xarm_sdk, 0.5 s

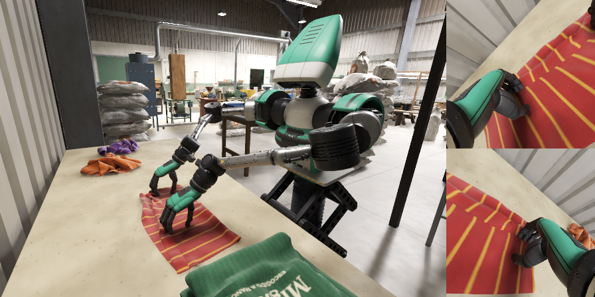R 592 -199 837, 5 -1 -100, 99 -14 5, 41, tips 14 19 125, 21 74 126, 4 74 125, -12 75 122, -28 77 109. L 606 29 836, 4 0 -100, -99 13 -4, 39, tips 15 -20 124, 21 -73 125, 4 -74 125, -13 -75 122, -28 -77 109. Base. Camera 771 614 1268, -46 -84 -29, -88 48 1
right.set_servo_cartesian([591.6, -198.6, 836.8, 176.9, -0.1, 82.0])
right.set_gripper_position(359)
right.move_thumb(14.4, 18.6, 124.5)
right.move_index(20.7, 74.3, 125.6)
right.move_middle(4.0, 74.0, 125.5)
right.move_ring(-12.3, 75.1, 121.8)
right.move_little(-27.6, 77.2, 109.0)
left.set_servo_cartesian([605.9, 29.0, 836.2, -177.5, 0.2, -97.7])
left.set_gripper_position(345)
left.move_thumb(14.8, -19.7, 124.5)
left.move_index(20.9, -73.3, 125.2)
left.move_middle(4.4, -74.1, 125.5)
left.move_ring(-12.6, -75.0, 121.7)
left.move_little(-27.6, -77.2, 108.8)
base.move(0.0, 0.0, 0.0)

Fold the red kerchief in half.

right.set_servo_cartesian([596.1, -199.2, 832.3, 177.1, 0.1, 82.0])
right.set_gripper_position(635)
right.move_thumb(15.4, -0.9, 123.4)
right.move_index(20.7, 91.2, 125.6)
right.move_middle(4.0, 91.2, 125.5)
right.move_ring(-12.3, 91.1, 121.8)
right.move_little(-26.6, 89.3, 109.1)
left.set_servo_cartesian([609.8, 28.6, 832.8, -177.6, 0.3, -97.7])
left.set_gripper_position(641)
left.move_thumb(14.9, 2.0, 123.4)
left.move_index(20.9, -90.3, 125.3)
left.move_middle(4.4, -91.0, 125.5)
left.move_ring(-12.6, -90.9, 121.7)
left.move_little(-26.6, -89.1, 108.8)
base.move(0.1, 0.1, 0.0)
